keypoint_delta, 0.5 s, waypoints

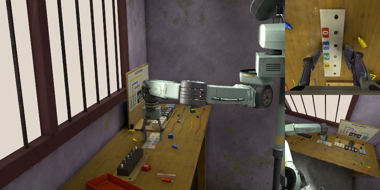R 28 533 1495, 0 100 0, -97 0 26, 70. Base. Camera 556, -1 21 98, 100 4 0

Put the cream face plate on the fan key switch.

R500506500500501500500500500 B500500500
